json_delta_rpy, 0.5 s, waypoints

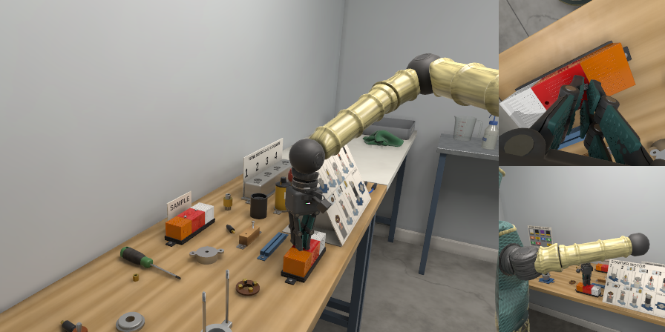R 597 -240 935, 0 0 -100, 67 74 0, 8. Camera 284 647 1435, 45 -84 -31, -88 -48 3

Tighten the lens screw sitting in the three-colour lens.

{"arm": {"position": {"x": -12.8, "y": -3.8, "z": -0.4}, "rotation": {"roll": -0.1, "pitch": -0.1, "yaw": -58.0}, "grip": 0.06}}
